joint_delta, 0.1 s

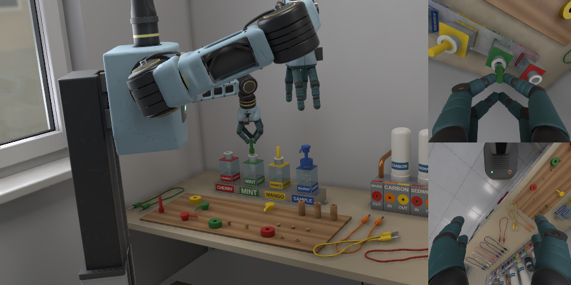R joints 109 21 -88 98 109 -97 -12, 411 -17 1257, 0 0 -100, 0 100 0, 112, tips 19 -66 131, 19 66 131, -19 66 131, -19 -66 131. L joints -18 63 24 89 49 -86 -27, 367 634 1018, 6 27 -96, -96 27 1, 7, tips 19 12 130, 19 -12 131, -19 -7 131, -19 4 130. Torso joints 857. Base. Camera 112 -1282 1482, 6 97 -24, 99 -8 -8

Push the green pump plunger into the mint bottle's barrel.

L504500494496500504500493t500493498i500512495m500512494r500489494 B500500500
